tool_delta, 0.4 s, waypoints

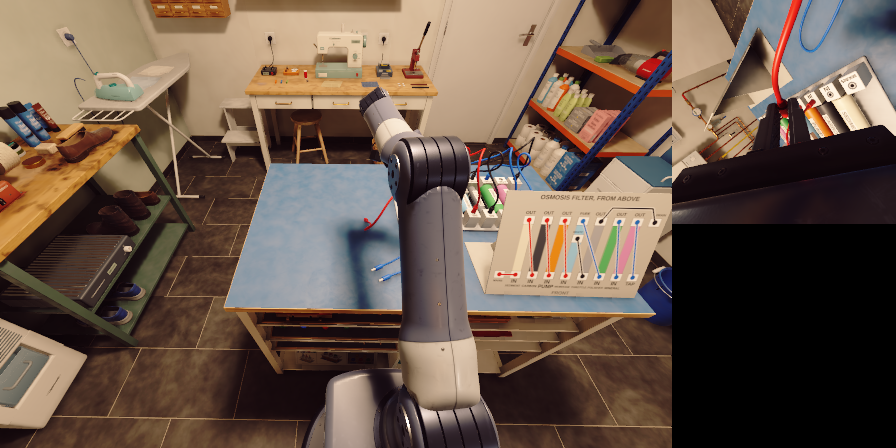R 230 442 577, 59 76 -28, -67 65 34, 13. Base. Camera 692, 0 74 68, 100 0 0

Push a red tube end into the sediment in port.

R489464498508499449488 B500500500
